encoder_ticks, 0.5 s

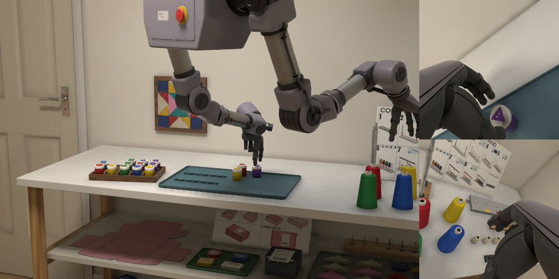R joints 18 -1 95 -1 -76 0, 575 -267 262, 0 0 -100, 100 0 0, 96, tips 15 -12 123, 26 105 124, 5 106 125, -16 106 122, -40 102 103. L joints 14 3 59 -26 -47 51, 541 353 74, 0 0 -100, -79 -61 0, 44, tips 15 -17 125, 23 -76 126, 5 -76 125, -11 -40 66, -27 -37 59. Torso joints 738. Base. Camera -960 -1298 610, 60 78 -20, 79 -61 0
2254,2042,3132,2042,1180,2047,96,15,-12,123,26,105,124,5,106,125,-16,106,122,-40,102,103,2212,2078,2723,1747,1519,2630,44,15,-17,125,23,-76,126,5,-76,125,-11,-40,66,-27,-37,59,738,0,0,2048

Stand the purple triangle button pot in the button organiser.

2253,2042,3132,2042,1180,2047,96,15,-12,123,26,105,124,5,106,125,-16,106,122,-40,102,103,2233,2078,2631,1715,1584,2670,44,15,-17,125,24,-77,126,5,-76,125,-12,-40,65,-27,-38,59,738,0,0,2048
